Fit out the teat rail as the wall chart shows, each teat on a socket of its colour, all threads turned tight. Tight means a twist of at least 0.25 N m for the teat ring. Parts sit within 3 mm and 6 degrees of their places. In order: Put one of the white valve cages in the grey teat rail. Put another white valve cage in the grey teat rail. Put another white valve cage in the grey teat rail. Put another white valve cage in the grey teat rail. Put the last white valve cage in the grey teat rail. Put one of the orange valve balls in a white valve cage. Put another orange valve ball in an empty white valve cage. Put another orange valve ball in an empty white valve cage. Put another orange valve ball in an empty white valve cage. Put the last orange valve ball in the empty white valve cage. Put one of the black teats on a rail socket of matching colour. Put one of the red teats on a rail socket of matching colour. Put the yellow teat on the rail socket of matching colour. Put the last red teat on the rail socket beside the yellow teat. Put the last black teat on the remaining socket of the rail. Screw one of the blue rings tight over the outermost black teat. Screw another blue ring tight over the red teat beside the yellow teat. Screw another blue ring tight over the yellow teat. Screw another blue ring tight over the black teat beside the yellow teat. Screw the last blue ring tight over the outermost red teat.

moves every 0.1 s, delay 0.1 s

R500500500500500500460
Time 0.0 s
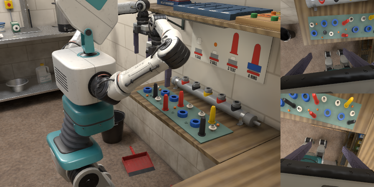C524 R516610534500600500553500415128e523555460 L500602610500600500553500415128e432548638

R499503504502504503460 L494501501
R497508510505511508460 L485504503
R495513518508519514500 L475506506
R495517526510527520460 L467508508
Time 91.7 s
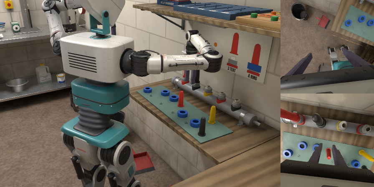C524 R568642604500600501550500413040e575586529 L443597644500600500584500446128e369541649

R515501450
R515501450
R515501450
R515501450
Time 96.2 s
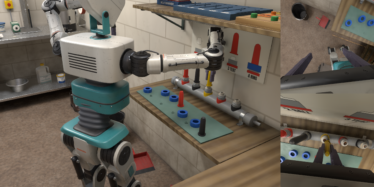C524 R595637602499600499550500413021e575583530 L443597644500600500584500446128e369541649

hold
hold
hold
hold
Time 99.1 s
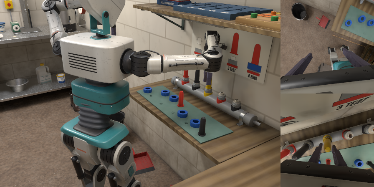C524 R591643605500600500510500401040e575586532 L443597644500600500584500446128e369541649

R451500487e500500482
R451502485e500502484
R452504484e500502487
R454506485e500501490
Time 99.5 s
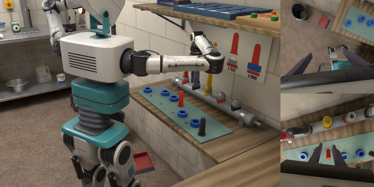C524 R570642599501600500510500401040e575586525 L443597644500600500584500446128e369541649

R464509488500500501500
R477510492
R489507496
hold
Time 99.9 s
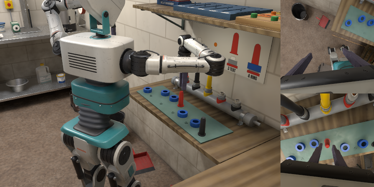C524 R555646593501600501510500401040e575587521 L443596644500600500584500446128e369541649

hold
hold
R499511501
R499522501
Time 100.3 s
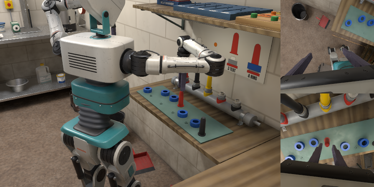C524 R554646593500600500510500401040e575587521 L443597644500600500584500446128e369541649

R500532500
R500536500
R500532500
R500523501
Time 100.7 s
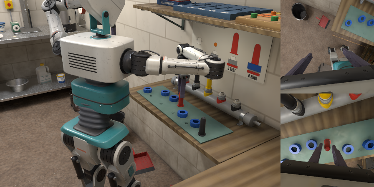C524 R554659593500600500510500401040e575591521 L443597644500600500584500446128e369541649

R500512500
hold
hold
R500500500500500500479
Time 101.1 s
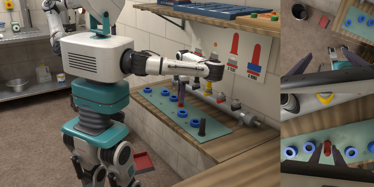C524 R554665593500600500510500401040e575593521 L443597644500600500584500446128e369541649

hold
hold
hold
hold
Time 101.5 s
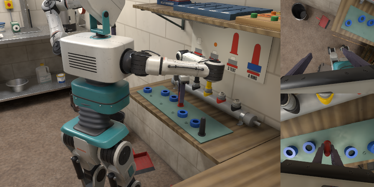C524 R554665593500600500510500401025e575593521 L443597644500600500584500446128e369541649

hold
R501498500
R505490499
R512482498500501500496
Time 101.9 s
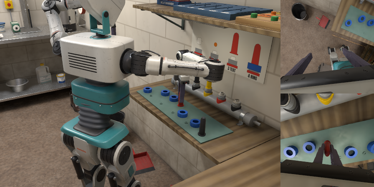C524 R554665593500600500510500401022e575593521 L443597644500600500584500446128e369541649

R524476495
R535474492
R541474491
R543476490
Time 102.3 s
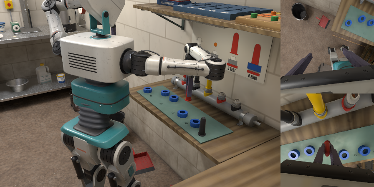C524 R566654591500600500510500400021e574590517 L443597644500600500584500446128e369541649

R544477490e499491492
R545478490e500491495
R545480491e501494499
R545481491e500496503
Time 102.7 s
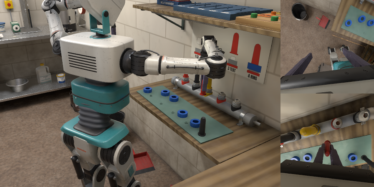C524 R586644587499600500510500400021e574587513 L443597644500600500584500446128e369541649

R544481491e501494507
R541484491
R532491493
R522497495
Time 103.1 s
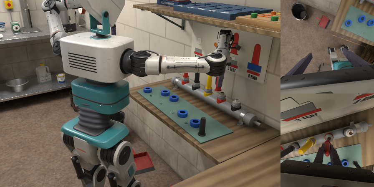C524 R604637583499600500510500400021e574584516 L443597644500600500584500446128e369541649

R511500497
hold
hold
hold
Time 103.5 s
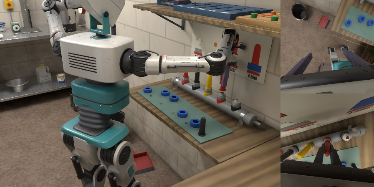C524 R608636582500600500510500400021e575584517 L443597644500600500584500446128e369541649

hold
hold
R500504501
R500508501
R500509501
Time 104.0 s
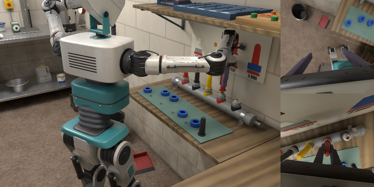C524 R608637582500600500510500400021e575584517 L443597644500600500584500446128e369541649

R500507501500500500504
hold
R500501500500498500500
R500502500500492500500
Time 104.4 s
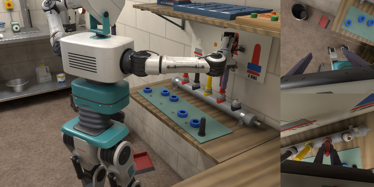C524 R608640583500600500510500400021e575585517 L443597644500600500584500446128e369541649

R500503500500485500500
R500504500500482500500
R500504500500482500500
R500503500500482500500
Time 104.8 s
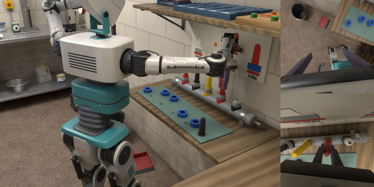C524 R608642583500600500532500405025e575586517 L443597644500600500584500446128e369541649

R500503500500483500500
R500502500500490500500
R500502500500497500500
R500501500
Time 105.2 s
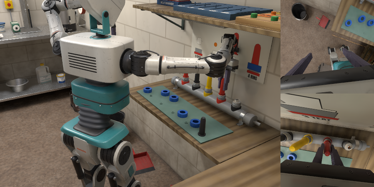C524 R608642583500600500549500413026e575586517 L443597644500600500584500446128e369541649

hold
R500501500500500500514
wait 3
R499500499
R491499494
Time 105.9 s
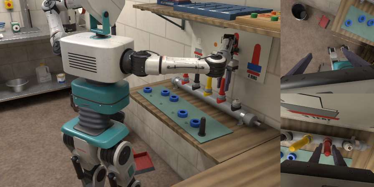C524 R608643583500600500550500413039e575586517 L443597644500600500584500446128e369541649

R481498487
R473497477
R468498468
R467499462
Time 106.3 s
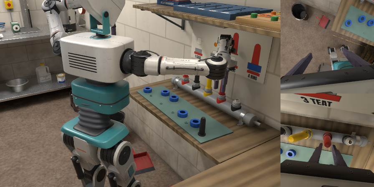C524 R601642577501600500550500413039e573586508 L443597644500600500584500446128e369541649

R469500459
R471500457
R473501456
R475501455e470500458 Le501500500
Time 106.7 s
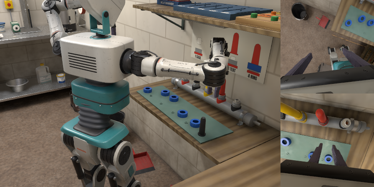C524 R588642559501600500550500413039e565585488 L443597644500600500584500446128e369541649

R477501454
R477502454
R478503454
R479504455e456501467
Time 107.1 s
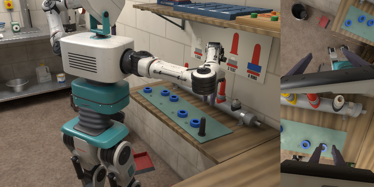C524 R578643539501600500550500413039e550585469 L443597644500600500584500446128e369541649

R479506457e455504471
R484507467
R489508478
R495505489
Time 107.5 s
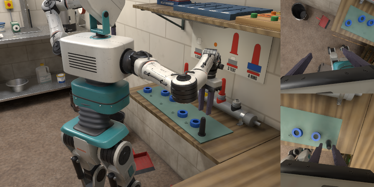C524 R569645521500600501550500413039e531586456 L443596644500600500584500446128e369541649

hold
hold
hold
R500511500
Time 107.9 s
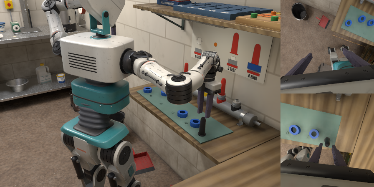C524 R568646518500600500550500413039e528586455 L443597644500600500584500446128e369541649

R500523500
R500532500e499502499
R500536500e501503500
R500531500e502501500
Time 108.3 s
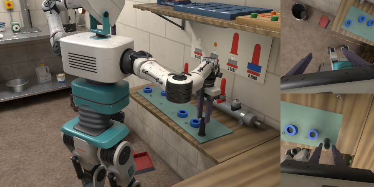C524 R568655518500600500550500413039e528586455 L443597644500600500584500446128e369542649

R500523501e503500500
R500512500
hold
R500500500
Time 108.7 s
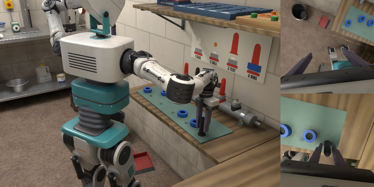C524 R568666518500600500550500413039e529586455 L443597644500600500584500446128e369541649

R500500500500500500479
hold
hold
hold
hold
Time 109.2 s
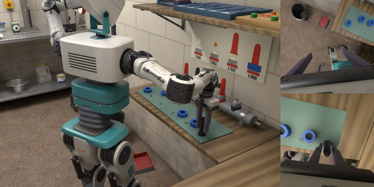C524 R568666518500600500550500413037e529586455 L443597644500600500584500446128e369541649

hold
R501499501
R506493506
R513485511
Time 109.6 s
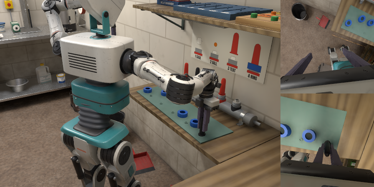C524 R568666518500600500550500413022e529586455 L443597644500600500584500446128e369541649

R522480517
R530479522
R535479526
R536479528e536502525
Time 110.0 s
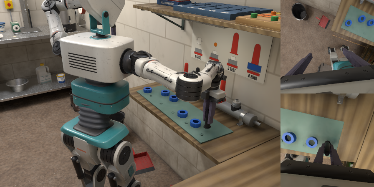C524 R577658525500600500550500413021e539586461 L443597644500600500584500446128e369541649

R536479528e534503528
R537480527e532501529
R537481527
R537481528
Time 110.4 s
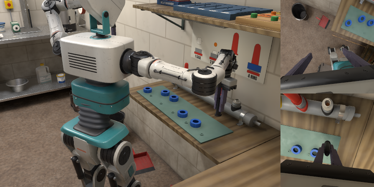C524 R593649537499600500550500413021e555586474 L443596644500600500584500446128e369541649

R537482528
R537483527
R536484526
R534486525
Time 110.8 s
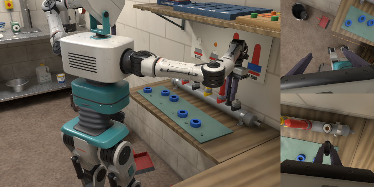C524 R609640550499600500550500413021e566585490 L443597644500600500584500446128e369541649

R527491520
R519497513
R510500506
hold
